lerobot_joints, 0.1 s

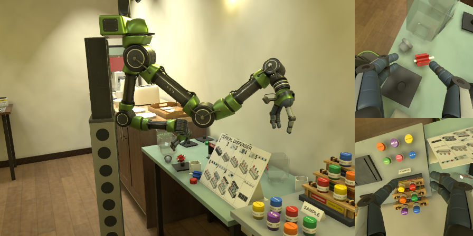R joints 23 42 88 -35 -104 -137, 609 -515 1162, 0 0 -100, -12 99 0, 66, tips 0 -42 146, 12 41 147, -12 41 147. L joints -23 -20 108 -57 -87 -137, 314 282 865, -25 56 -79, 86 50 9, 64, tips 0 41 146, 12 -40 147, -12 -40 147. Torso joints 705. Base. Camera 3 -1684 1494, 15 96 -22, 99 -16 -4
{"right_j1.pos": 23.0, "right_j2.pos": 42.2, "right_j3.pos": 87.9, "right_j4.pos": -35.3, "right_j5.pos": -104.2, "right_j6.pos": -136.7, "right_grip.pos": 52, "right_thumb_x.pos": 0.0, "right_thumb_y.pos": -42.2, "right_thumb_z.pos": 145.5, "right_index_x.pos": 11.5, "right_index_y.pos": 41.1, "right_index_z.pos": 146.6, "right_middle_x.pos": -11.5, "right_middle_y.pos": 41.1, "right_middle_z.pos": 146.7, "left_j1.pos": -23.1, "left_j2.pos": -20.0, "left_j3.pos": 108.3, "left_j4.pos": -56.7, "left_j5.pos": -86.7, "left_j6.pos": -137.0, "left_grip.pos": 51, "left_thumb_x.pos": 0.0, "left_thumb_y.pos": 41.3, "left_thumb_z.pos": 145.6, "left_index_x.pos": 11.5, "left_index_y.pos": -39.8, "left_index_z.pos": 146.7, "left_middle_x.pos": -11.5, "left_middle_y.pos": -39.6, "left_middle_z.pos": 146.9, "t1.pos": 705.1, "forward.pos": 0.0, "left.pos": 0.0, "turn_left.pos": 0.0}

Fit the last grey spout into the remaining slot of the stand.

{"right_j1.pos": 22.8, "right_j2.pos": 42.4, "right_j3.pos": 87.2, "right_j4.pos": -35.4, "right_j5.pos": -104.0, "right_j6.pos": -136.5, "right_grip.pos": 53, "right_thumb_x.pos": 0.0, "right_thumb_y.pos": -42.4, "right_thumb_z.pos": 145.5, "right_index_x.pos": 11.5, "right_index_y.pos": 41.5, "right_index_z.pos": 146.6, "right_middle_x.pos": -11.5, "right_middle_y.pos": 41.4, "right_middle_z.pos": 146.7, "left_j1.pos": -22.9, "left_j2.pos": -19.7, "left_j3.pos": 108.0, "left_j4.pos": -56.6, "left_j5.pos": -86.5, "left_j6.pos": -137.1, "left_grip.pos": 51, "left_thumb_x.pos": 0.0, "left_thumb_y.pos": 40.8, "left_thumb_z.pos": 145.6, "left_index_x.pos": 11.5, "left_index_y.pos": -39.7, "left_index_z.pos": 146.3, "left_middle_x.pos": -11.5, "left_middle_y.pos": -39.4, "left_middle_z.pos": 146.7, "t1.pos": 705.0, "forward.pos": -38.9, "left.pos": 3.6, "turn_left.pos": -3.4}
